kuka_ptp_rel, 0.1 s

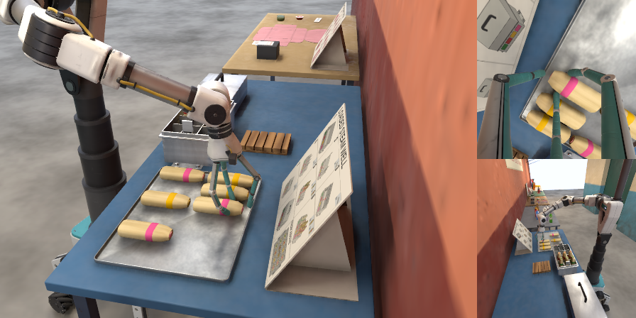R joints 86 33 -114 65 -86 55 18, 668 -189 34, 17 4 -98, -95 -25 -17, 56, tips 0 -34 199, 30 17 199, -30 17 200. Torso joints 429. Base. Camera 1107 -1009 689, -41 77 -49, 89 46 -1

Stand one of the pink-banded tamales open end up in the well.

PTP_REL {A1 -0.05, A2 0.06, A3 -0.02, A4 0.05, A5 -0.04, A6 -0.07, A7 0.00}
GRIP(53.0)
SET_thumb({thumb_x 0.0, thumb_y -2.6, thumb_z 1.0})
SET_index({index_x 1.2, index_y 1.0, index_z 0.0})
SET_middle({middle_x -1.5, middle_y 1.7, middle_z 0.1})
